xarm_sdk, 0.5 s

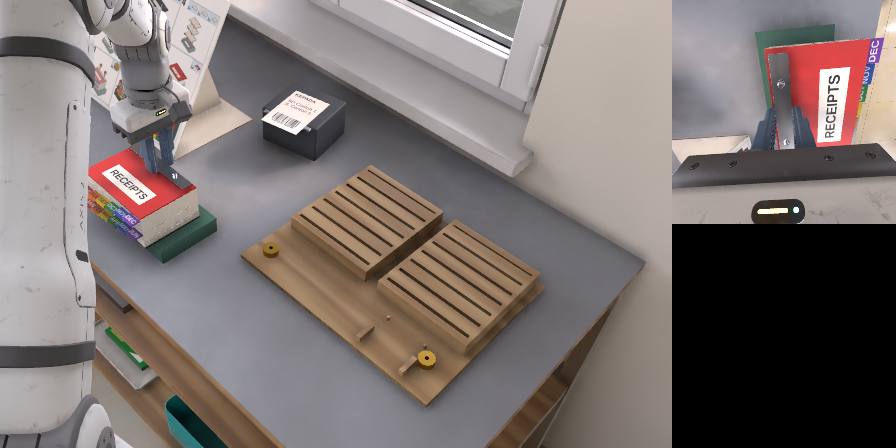R 545 363 111, 0 0 -100, -99 17 0, 19. Camera -30 -309 826, 62 36 -70, 56 -83 6
arm.set_servo_cartesian([545.2, 362.5, 111.5, -179.8, 0.3, -99.6])
arm.set_gripper_position(147)

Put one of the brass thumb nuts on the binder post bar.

arm.set_servo_cartesian([545.3, 362.6, 108.4, -179.8, 0.3, -99.6])
arm.set_gripper_position(263)
